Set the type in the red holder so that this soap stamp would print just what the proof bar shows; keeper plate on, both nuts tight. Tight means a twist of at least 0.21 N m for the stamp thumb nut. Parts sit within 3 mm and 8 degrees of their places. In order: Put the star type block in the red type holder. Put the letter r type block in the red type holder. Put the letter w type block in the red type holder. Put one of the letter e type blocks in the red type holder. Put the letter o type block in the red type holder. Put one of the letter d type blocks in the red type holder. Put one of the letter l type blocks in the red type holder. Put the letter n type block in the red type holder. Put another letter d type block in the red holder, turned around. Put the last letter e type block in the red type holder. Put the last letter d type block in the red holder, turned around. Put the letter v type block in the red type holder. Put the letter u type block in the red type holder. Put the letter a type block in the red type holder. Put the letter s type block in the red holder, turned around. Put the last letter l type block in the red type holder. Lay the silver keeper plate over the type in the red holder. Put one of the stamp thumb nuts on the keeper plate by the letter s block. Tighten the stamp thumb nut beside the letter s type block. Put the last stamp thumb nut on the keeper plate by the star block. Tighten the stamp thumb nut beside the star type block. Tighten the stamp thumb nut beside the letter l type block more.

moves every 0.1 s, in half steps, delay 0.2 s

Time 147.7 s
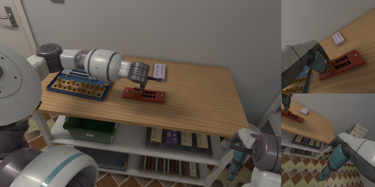C544 R588649333499600500543500590119t521487652i530630654m506630655e557673231 L514684456501599513497513401000t521456653i524426655m509445579e400639451

L500502500
hold
L500500500
L497502499504498499500
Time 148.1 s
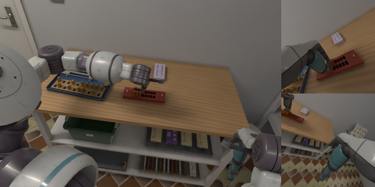C544 R588649333499600500543500590119t521487652i530630654m506630655e557673231 L515686456502599514498514401000t521456653i524426655m509445579e401640450

L497506499508498497500
L497512499509498497500
L499512498
L500512500
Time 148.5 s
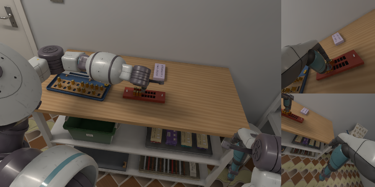C544 R588649333499600500543500590119t521487652i530630654m506630655e557673231 L515686456502599516498516401000t521456653i524426655m509445579e401641450

L500512500t503483494m500499499
L500512500
L500512500
L500512500
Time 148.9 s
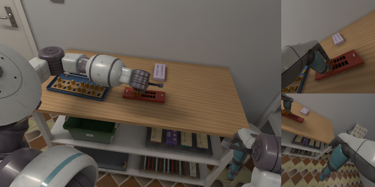C544 R588649333499600500543500590119t521487652i530630654m506630655e557673231 L515689456503598519499519402001t521456653i524426655m509445579e401642450

L500512500
L500510500e502498499
L500510500
L500510500
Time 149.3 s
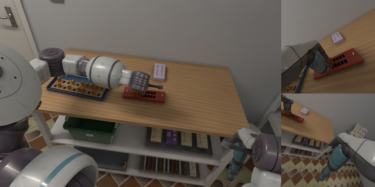C544 R588649333499600500543500590119t521487652i530630654m506630655e557673231 L515691456503598519499519402001t521456653i524426655m509444578e401644450

L500514500
L501512502
L500512500
L500508500
